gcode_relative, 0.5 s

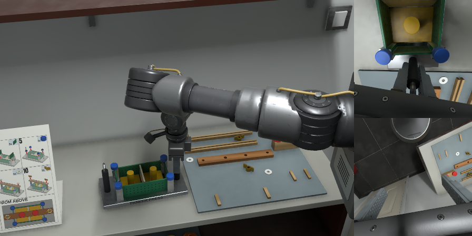R 382 -62 450, 0 0 -100, 0 100 0, 110. L 395 551 67, 0 0 -100, 100 0 0, 19. Base. Camera -712 527 1066, 81 2 -59, 1 -100 -1

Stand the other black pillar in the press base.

T2 G91 G1 X0.0 Y0.0 Z-0.8 A0.0 B0.0 C0.0 S30.7
